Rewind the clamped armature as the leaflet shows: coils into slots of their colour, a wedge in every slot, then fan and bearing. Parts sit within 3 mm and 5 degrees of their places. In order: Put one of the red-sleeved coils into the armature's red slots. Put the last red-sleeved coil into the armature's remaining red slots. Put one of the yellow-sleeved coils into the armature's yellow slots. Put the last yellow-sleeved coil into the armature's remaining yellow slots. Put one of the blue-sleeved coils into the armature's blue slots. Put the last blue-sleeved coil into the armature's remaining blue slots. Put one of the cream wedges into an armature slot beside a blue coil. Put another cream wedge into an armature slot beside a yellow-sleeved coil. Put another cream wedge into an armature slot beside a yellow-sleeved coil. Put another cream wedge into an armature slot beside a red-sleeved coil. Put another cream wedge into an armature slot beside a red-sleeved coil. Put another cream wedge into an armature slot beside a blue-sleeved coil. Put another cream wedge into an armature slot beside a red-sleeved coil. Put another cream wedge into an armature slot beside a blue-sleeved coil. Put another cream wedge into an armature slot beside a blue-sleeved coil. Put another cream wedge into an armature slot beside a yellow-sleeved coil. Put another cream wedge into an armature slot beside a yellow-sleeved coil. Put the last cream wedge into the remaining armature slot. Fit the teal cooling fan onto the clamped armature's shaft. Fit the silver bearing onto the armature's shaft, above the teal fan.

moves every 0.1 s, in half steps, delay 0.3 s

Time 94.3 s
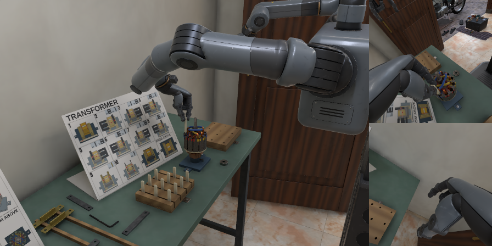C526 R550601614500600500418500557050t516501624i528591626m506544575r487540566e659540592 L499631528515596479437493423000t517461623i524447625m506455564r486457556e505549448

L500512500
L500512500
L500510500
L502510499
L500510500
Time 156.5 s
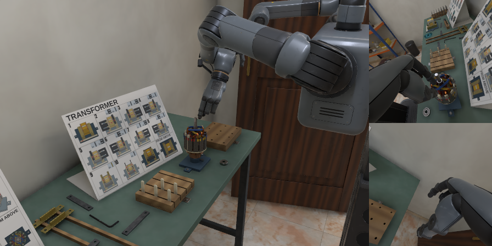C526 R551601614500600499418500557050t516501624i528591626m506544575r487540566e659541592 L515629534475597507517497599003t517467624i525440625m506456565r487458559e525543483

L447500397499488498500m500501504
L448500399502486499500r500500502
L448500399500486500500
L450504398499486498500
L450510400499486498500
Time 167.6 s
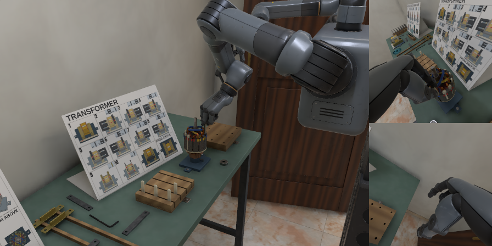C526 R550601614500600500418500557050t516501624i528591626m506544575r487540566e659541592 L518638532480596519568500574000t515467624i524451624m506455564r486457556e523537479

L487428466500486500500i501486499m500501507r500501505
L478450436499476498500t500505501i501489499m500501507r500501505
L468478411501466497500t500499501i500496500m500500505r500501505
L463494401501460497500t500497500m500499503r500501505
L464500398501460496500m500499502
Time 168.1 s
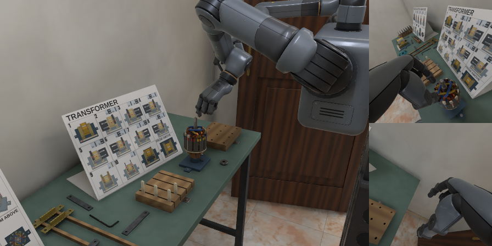C526 R551601614500600499418500557050t516501624i528591626m506544575r487540566e659541592 L516625526479596518562499578014t517477623i525436625m506457570r487458561e522529473

L464502398499460496500e477492427
L465502400499460498500e484490428
L465504400502460499500
L467512399501460497500
L467532408499462498500
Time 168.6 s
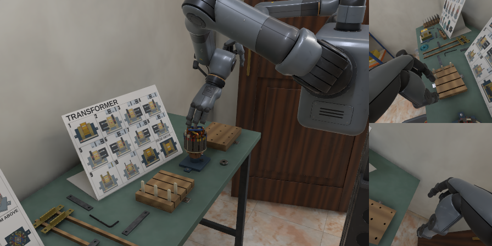C526 R550601614500600500418500557050t516501624i528591626m506544575r487540566e659541592 L506623499476596511530497595013t517474623i525433625m506456575r487460566e514525453

L471556419499468498500
L477580440500476500500
L486596462500484500500
L495596483e482554524
L499584496500498500500e487548531
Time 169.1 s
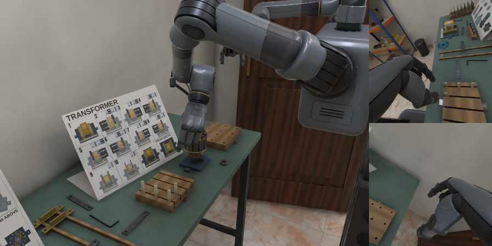C526 R550601613500600500418500557050t516501624i528591626m506544575r487540566e659541592 L498633473475597504496495600013t517474623i525433625m506456575r487460566e510528434

L500558500
L500534500
L500514500
hold
L502500499
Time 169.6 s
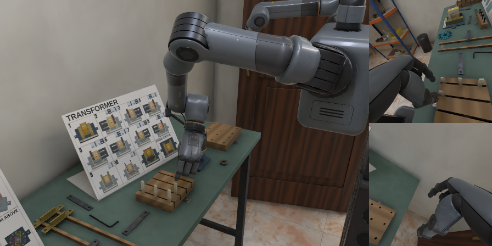C526 R550601614500600500418500557050t516501624i528591626m506544575r487540566e659541592 L496654470475597502491496599013t517474623i525433625m506456575r487460566e505542439

hold
L500502500t500498500i500503500
L494510500t500496500i499505500
L488522502i499505500
L488530502t500496500i499505500
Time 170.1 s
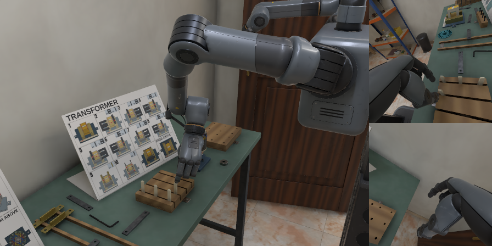C526 R550601614500600500418500557050t516501624i528591626m506544575r487540566e659541592 L496655470475597502491495599013t517474623i525434625m506456575r487460566e505543440

L492534502t500497500i499505500
L498526501t500497500i499506500
L500516500t500497501i499506500
L500506500500500500500t500496501i499506500
Lt500495500i499505499
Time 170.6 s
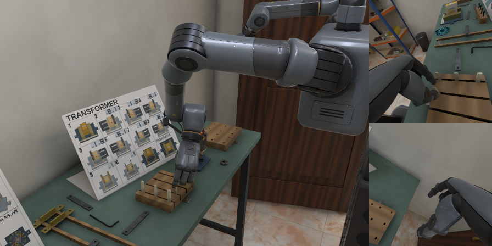C526 R550601614500600500418500557050t516501624i528591626m506544575r487540566e659541592 L494662470475597502491496600004t517469623i525442625m506456575r487460566e505548442

Lt500493499
Lt500497499
Lt501495498i500506498m500500499r500500499
Lt501492497i499511496m500500497r500500497
hold
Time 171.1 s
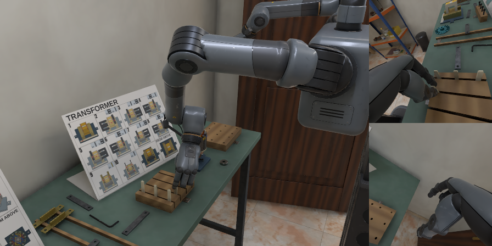C526 R550601614500600500418500557050t516501624i528591626m506544575r487540566e659541592 L494664470475597502491496600000t516464624i524447625m506456575r487460566e504550443

Li499509497m500500497r500500497
L500498500t502492498m500500497r500500497
L500488500m500500497r500500497
L500474500
L500450500m500500497r500500497
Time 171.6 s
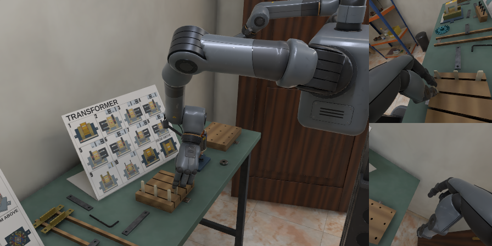C526 R550601614500600500418500557050t516501624i528591626m506544575r487540566e659541592 L494664470475597502491496600000t516463623i524449625m506456571r487459563e504550443

L501428497
L500408500
L501396504498504501500m500500497r500499498
L507392515498512501500e524428476
L513396529498520501500e526434488
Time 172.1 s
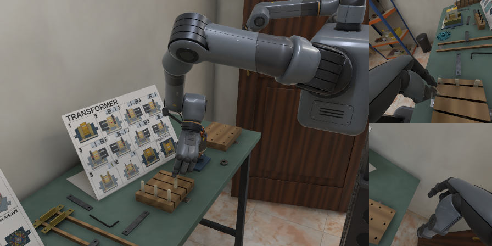C526 R550601614500600500418500557050t516501624i528591626m506544575r487540566e659541592 L494650470475597502491495599000t516464624i524449625m506456567r487459559e505542439

L523412547497532499500m500499499r500499499e523448506
L528432564500544500500e521458521
L532458576500552500500
L534480582500554500500
L534492584500556500500
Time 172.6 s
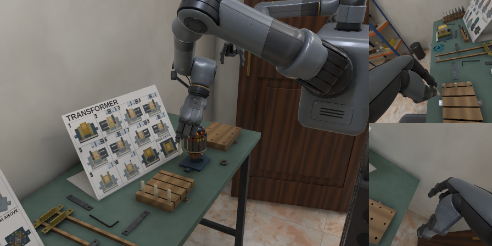C526 R550601614500600500418500557050t516501624i528591626m506544575r487540566e659541592 L498623479476597507511496599000t516464624i524449625m506455564r487458557e511525433

L536498583500556500500
L536498583500556500500
L536500583502556499500
L534502582502556499500e514494540
L534504582502556499500
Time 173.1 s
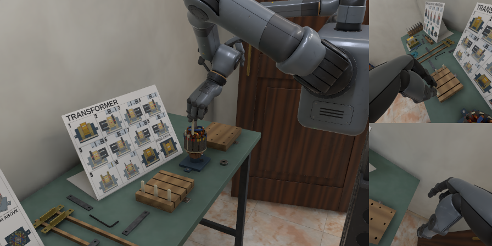C526 R550601614500600500418500557050t516501624i528591626m506544575r487540566e659541592 L508619502483597518560496580000t516464624i524449625m506455564r486458556e515520446

L531516572502550499500
L522528558502538499500
L513532534502522499500
L504526513502510499500
L501514502
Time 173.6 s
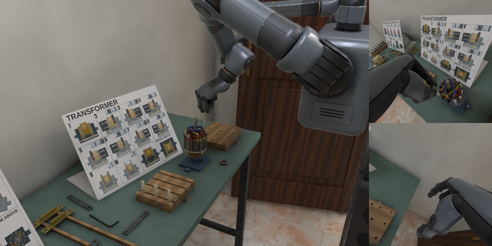C526 R551601614500600500418500557050t516501624i528591626m506544575r487540566e659541592 L517622524494597524591495541000t516464624i524449625m506455564r486458556e518520457

hold
hold
L499500498
hold
L497502499498496501500
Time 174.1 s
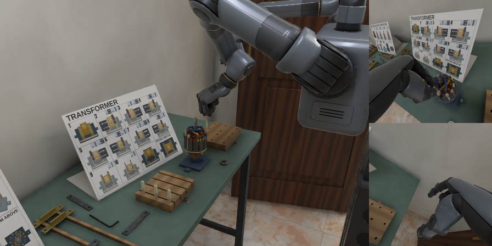C526 R550601614500600500418500557050t516501624i528591626m506544575r487540566e659541592 L519626527496597525594495534000t516464624i524449625m506455564r486458556e518524461

L496504501t503491498
L496508501500498500500
L498510501500498500500
L500512500
L500512500
L500510500
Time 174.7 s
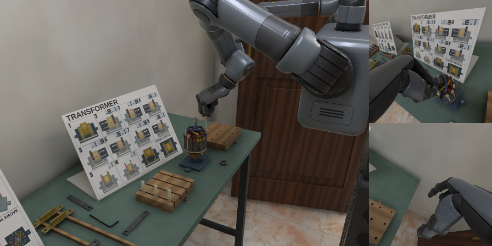C526 R550601614500600500418500557050t516501624i528591626m506544575r487540566e659541592 L518627527496597524593495536000t516464624i524449625m506455564r486458556e518524462

L500510500
L502510499
L502512499
L500512500
L500510500
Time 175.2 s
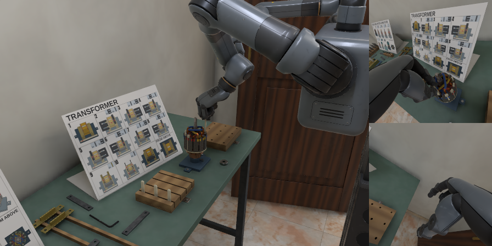C526 R550601614500600500418500557050t516501624i528591626m506544575r487540566e659541592 L518630527495597524593495537000t516463624i524449625m506455564r486458556e518526464

L499510498
L499510498
L500510500
L500512500
L500512500
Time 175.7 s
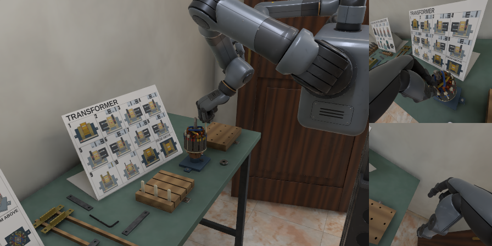C526 R550601614500600500418500557050t516501624i528591626m506544575r487540566e659541592 L518634527495597524593495537000t516463624i524449625m506455564r486458556e517528465

L500512500
L500510500
L499510498
L499508498
hold
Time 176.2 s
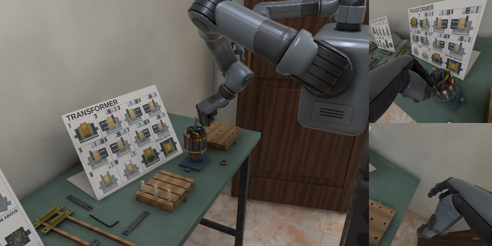C526 R550601614500600500418500557050t516501624i528591626m506544575r487540566e659541592 L518637527495597524593495537000t516463624i524449625m506455564r486458556e517530467

hold
L500498500t502492498i499508497
Lt501497499i500503499
L500498500t500501500i500499500
L500496500
L500482500t500501500i500499500
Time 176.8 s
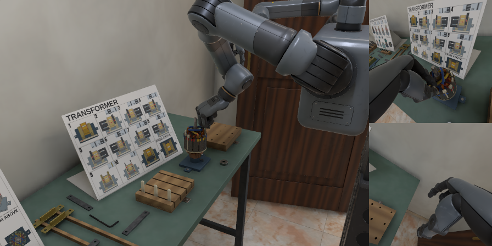C526 R550601614500600500418500557050t516501624i528591626m506544575r487540566e659541592 L518638527495597524593495537000t516464624i524449625m506455564r486458556e517531467

L499466498t500502500i500498500
L490442488500492500500t500504500i500496500
L479428473500482500500t501508500i501489500m500501505r500501504
L460448452500468500500t500509500i501487500m500502507r500502506e498466453
L441476432500456500500t500505500m500501507r500502508
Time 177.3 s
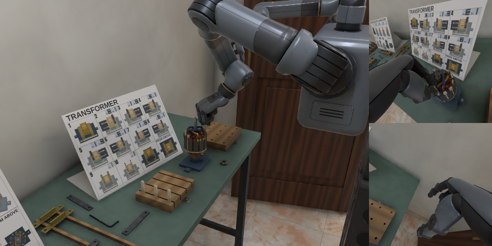C526 R550601614500600500418500557050t516501624i528591626m506544575r487540566e659541592 L518634527495597524593495537000t516466624i524447625m506455564r486458556e517529465

L435494426500450500500m500500506
L433500427499448498500i500499500r500500504
L433502425500448500500m500500503
L435500424500448500500
L435500424498448501500
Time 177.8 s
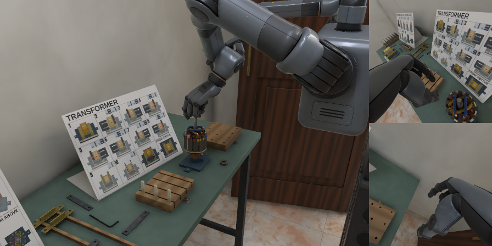C526 R551601614500600500418500557050t516501624i528591626m506544575r487540566e659541592 L505623513488597522576495565013t516474624i525433625m506456572r487460564e515522452

L435500426498448501500
L433506427500448500500e491512465
L433514427500450500500
L439532431500454500500
L446556439500458500500
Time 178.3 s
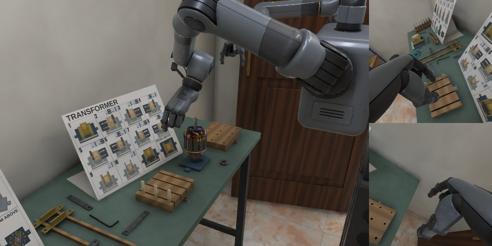C526 R550601614500600500418500557050t516501624i528591626m506544575r487540566e659541592 L485623490478597512531495595013t516474624i525433625m506456575r487460566e511526438

L459580454500468500500
L475596472500480500500
L488594487
L497582497501498502500
L503558501
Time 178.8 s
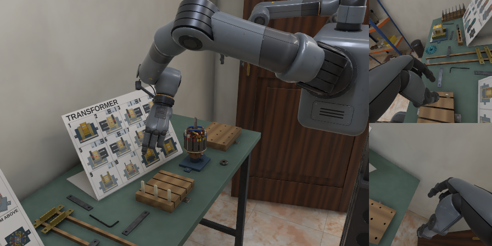C526 R550601614500600500418500557050t516501624i528591626m506544575r487540566e659541592 L471636474476597504495495600013t516474624i525433625m506456575r487460566e507536435

L503534501
L502516499
hold
hold
hold
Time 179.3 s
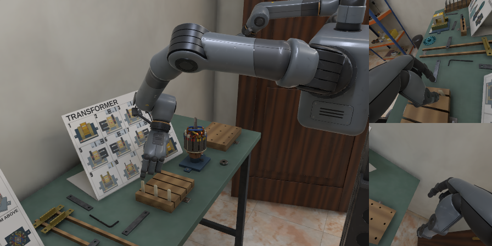C526 R550601614500600500418500557050t516501624i528591626m506544575r487540566e659541592 L470655473475597502491495599013t516474624i525433625m506456575r487460566e504548440

L494510502t500493500i499506500
L488522502
L488532502498500501500t500493500i499507500
L492534500t500494499i499507499
L496526499t500494499i499507499
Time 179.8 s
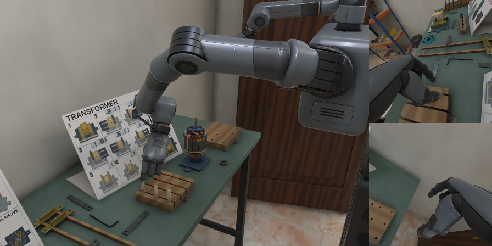C526 R551601614500600500418500557050t516501624i528591626m506544575r487540566e659541592 L469657473475597503491495599008t516471624i525436625m506456575r487460566e504549440

L500514500t500494500i499506500
L502506499i500504500
Lt501500500i500501500
Lt502496498i500505498m500500499r500500499
Lt502493497i500507497m500500497r500500497
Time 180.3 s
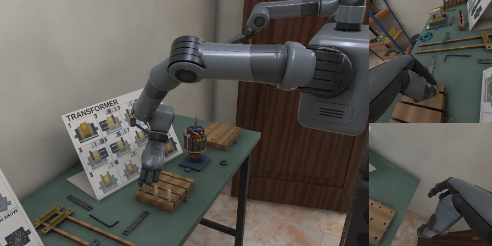C526 R550601614500600500418500557050t516501624i528591626m506544575r487540566e659541592 L467663473475597502491496600000t516462624i524445625m506456575r487460566e504555443

hold
Lt501492497i499507497m500500497r500500497
L500498500t501492498m500500497r500500497
L500486500m500500497
L500472500m500500497r500500497e501476497
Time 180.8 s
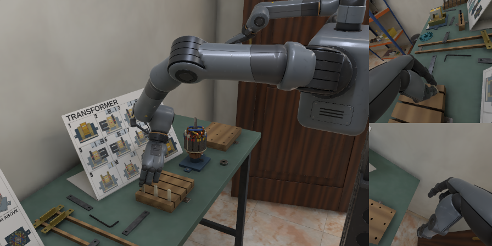C526 R550601614500600500418500557050t516501624i528591626m506544575r487540566e659541592 L467664473475597502491496600000t516462623i524447625m506456572r487460563e504555443

L500448500e503460489
L500424500m500500497r500499497e504448480
L503400501499502498500e509434474
L506386506499506498500t503493498m500500497r500499498
L517386516500518500500
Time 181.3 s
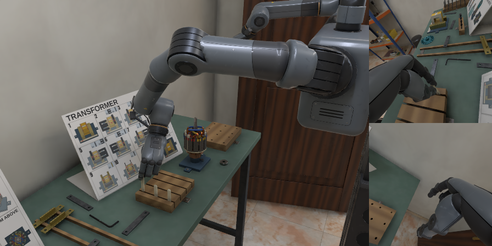C526 R550601614500600500418500557050t516501624i528591626m506544575r487540566e659541592 L467655473474597502491496600000t515461623i524447625m506456568r487460559e504550442

L529394527500530500500
L542416541498544501500m500499499r500499499
L550442552498556501500
L556464558500564500500
L559484561500566500500e516468510
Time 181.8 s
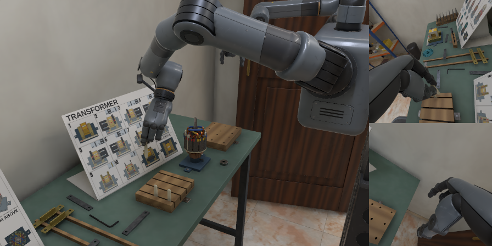C526 R550601614500600500418500557050t516501624i528591626m506544575r487540566e659541592 L472626477476597507509495599000t516461623i524447625m506456564r487458557e509531433

L558494559500564500500
L559498561499566498500
L559500561499566498500
L559500561502566499500
L559500561502566499500
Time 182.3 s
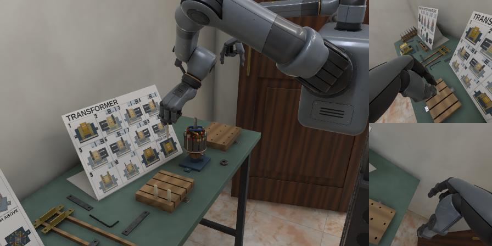C526 R550601614500600500418500557050t516501624i528591626m506544575r487540566e659541592 L488619494484597519565495576000t516461623i524447625m506455564r486457556e513521434

L558500559500566500500e509488514
L559502563500566500500
L557508562502564499500
L548522552501556497500
L537536539501542497500
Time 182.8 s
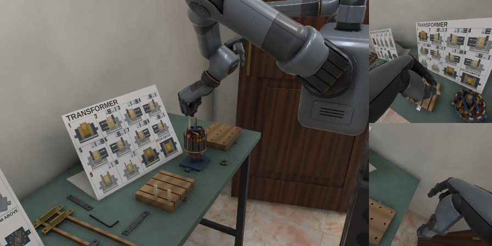C526 R550601614500600500418500557050t516501624i528591626m506544575r487540566e659541592 L505619512499597524597495522000t516461623i524447625m506455564r486457556e515518437

L519538521502524499500
L504532507
L500518500
hold
hold
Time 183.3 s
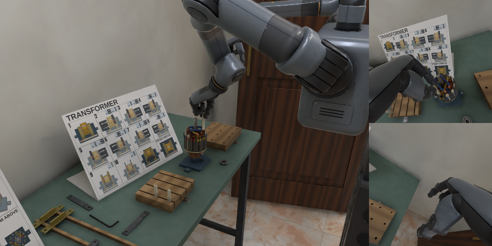C526 R550601614500600500418500557050t516501624i528591626m506544575r487540566e659541592 L516627522510597523598494483000t516461623i524447625m506455564r486457556e514521444

hold
hold
L498502501498500501500
L498506501
L500510500
L500510500
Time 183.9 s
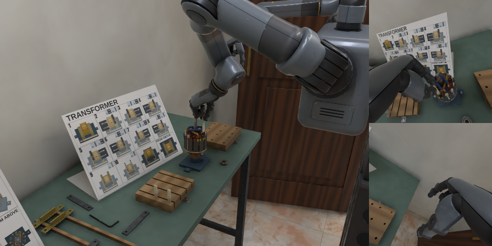C526 R550601614500600500418500557050t516501624i528591626m506544575r487540566e659541592 L516628522510597523598494483000t516461623i524447625m506455564r486457556e513522445

L500510500
L500512500
L502512499
L502510499
L500510500
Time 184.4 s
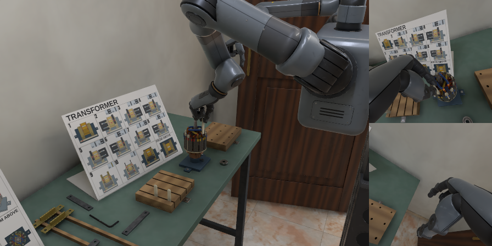C526 R550601614500600500418500557050t516501624i528591626m506544575r487540566e659541592 L515631522509597522598494484000t516461623i524447625m506455564r486457556e513524446

L500510500
L500512500
L500512500e501502510
L500510500
L500510500
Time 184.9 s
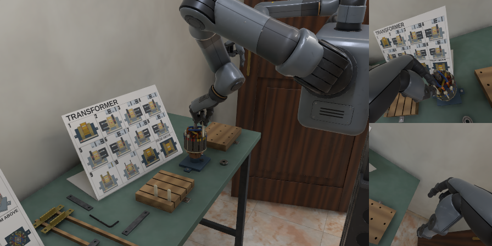C526 R550601614500600500418500557050t516501624i528591626m506544575r487540566e659541592 L516634522509597522598494483000t516461623i524447625m506455564r486457556e512526448

L499512498
L499512498
L500510500
L500510500
L500506500
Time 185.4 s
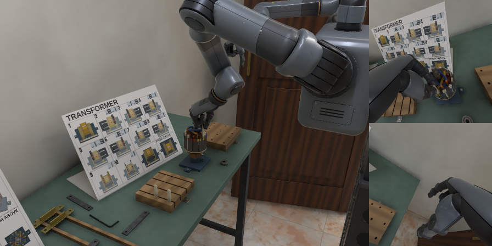C526 R550601614500600500418500557050t516501624i528591626m506544575r487540566e659541592 L516637522509597522598494483000t516461623i524447625m506455564r486457556e512527450

hold
hold
Lt502494498i500506498
L500498500t501498499i500502499
Lt500501500i500499500
L500496500t500501500i500499500
